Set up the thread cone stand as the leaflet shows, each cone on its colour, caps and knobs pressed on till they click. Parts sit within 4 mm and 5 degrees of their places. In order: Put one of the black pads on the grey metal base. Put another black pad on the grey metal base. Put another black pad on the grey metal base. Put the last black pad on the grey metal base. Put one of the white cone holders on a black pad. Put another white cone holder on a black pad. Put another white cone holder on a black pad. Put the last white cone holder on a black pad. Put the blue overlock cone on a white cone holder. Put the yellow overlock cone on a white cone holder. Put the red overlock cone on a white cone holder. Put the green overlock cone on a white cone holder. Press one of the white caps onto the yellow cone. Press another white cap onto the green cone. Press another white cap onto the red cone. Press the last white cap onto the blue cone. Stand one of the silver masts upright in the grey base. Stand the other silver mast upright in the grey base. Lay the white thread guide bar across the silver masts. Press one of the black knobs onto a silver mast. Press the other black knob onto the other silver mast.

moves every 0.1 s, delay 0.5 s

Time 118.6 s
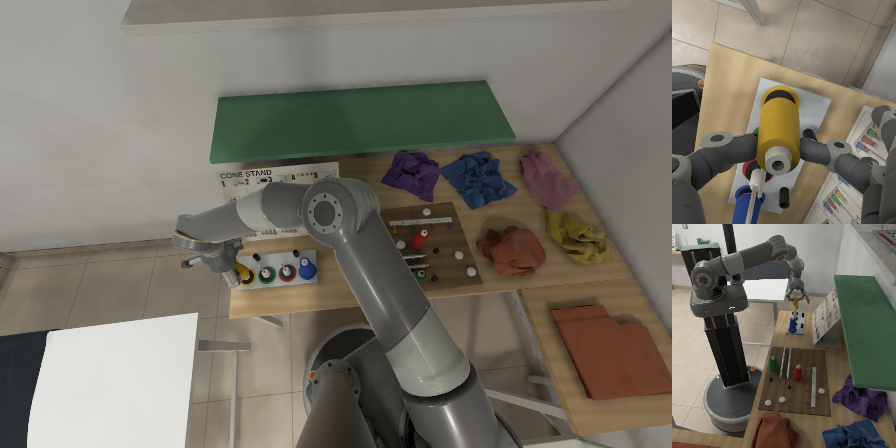C564 R415705312498600500464499593033t500466659i530595676m500522659r470595676e502585300 E559564

R501506500
hold
hold
Rt500504499m500493497
Rt500501500m500497499
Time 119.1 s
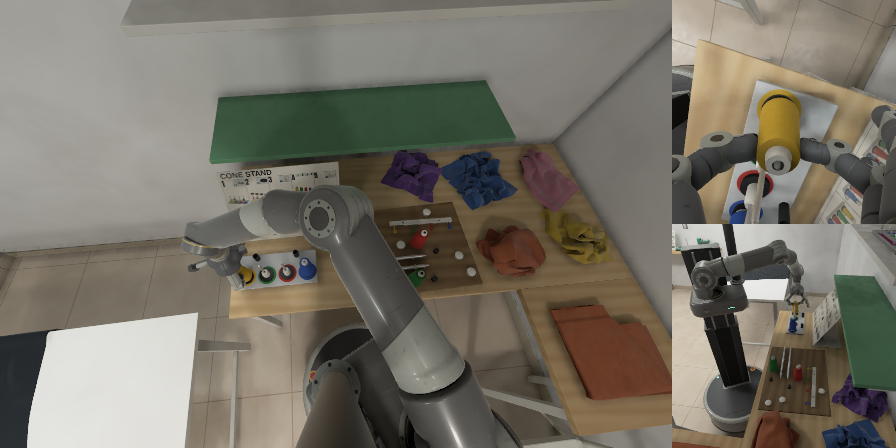C564 R415713312498600501464498593033t500466659i530595676m500522659r470595676e500591300 E559564

Rt500499501m500501500
Rt500498503m500502500
Rt500498505m500503500
Rt500497507m500504500
hold
Rt500499502i500510495m500507500r500510495
Rt500500496i500517491m500508500r500519489
Rt500501493i500517490r500520488
R501498500t500500495i500516489m500506504r500519487
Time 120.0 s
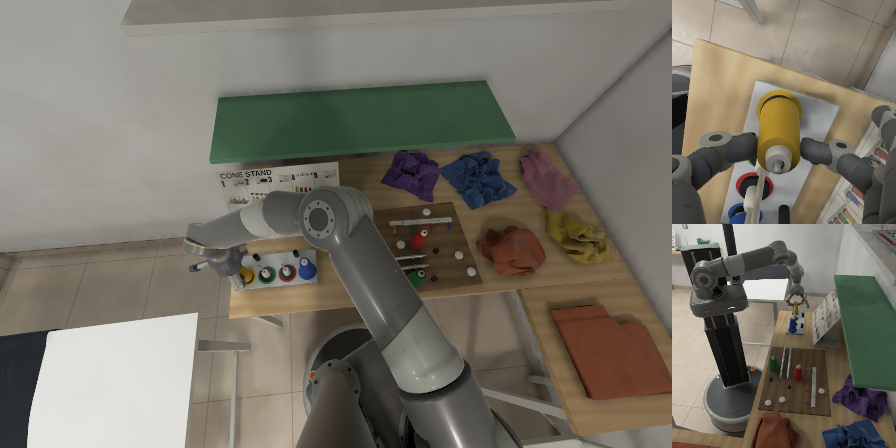C564 R415714313498600501464498593037t500464661i530595676m500524660r470595676e499591300 E559564

R504488500t500498500i500514489m500504505r500513490
R511477501500499500500i500512491m500503504r500509493
R530472504499498500500r500505496e530474507
R549472508497498500500e546472511
R560478512497497499500e552474510
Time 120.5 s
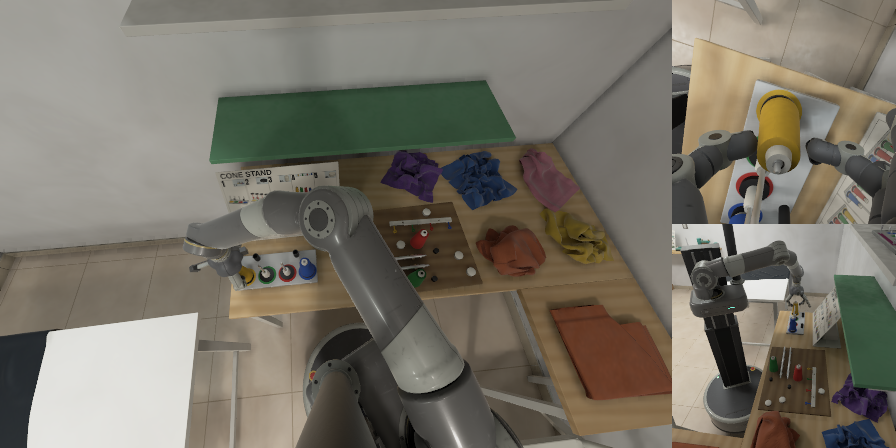C564 R415714313498600501464498593047t500463663i530609669m500533660r470610668e499591300 E559564

R564485514497497499500e553478508
R564491515497497499500e553482505
R565495517498498499500e551485502
R566498518499498499500e550488500
R566499518499498499500
